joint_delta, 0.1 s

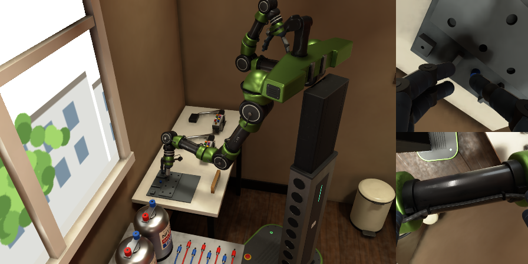R joints -5 79 126 -4 115 2, 276 -196 1551, 0 0 -100, 100 0 0, 126, tips 0 -75 146, 12 74 147, -12 74 147. L joints 13 19 79 -28 -108 -44, 585 394 920, 32 10 -94, -84 50 -24, 15, tips 0 17 146, 12 -16 147, -12 -15 147. Torso joints 741. Base. Camera -663 1274 2261, 60 -56 -58, -71 -70 -5

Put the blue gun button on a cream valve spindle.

L518552399458533382499t500500500i500499500m500500500 B500500500
